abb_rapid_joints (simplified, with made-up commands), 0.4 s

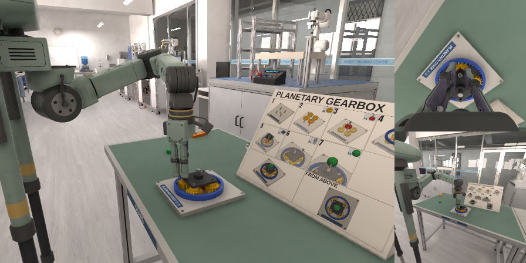R joints -20 108 87 124 74 82 -57, 508 -273 63, 0 0 -100, 73 69 0, 18. Torso joints 618. Base. Camera 233 -858 354, 47 84 -27, 87 -49 0
MoveAbsJ [-19.8,107.7,87.4,124.2,73.9,82.2,-57.2], v10, fine, tool0;
g_MoveTo 17.7;
Set_torso [618.1];
Set_base [0.0,0.0,0.0];

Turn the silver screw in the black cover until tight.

MoveAbsJ [-18.9,108.7,87.8,123.5,72.8,81.5,-111.2], v20, fine, tool0;
Set_torso [617.0];
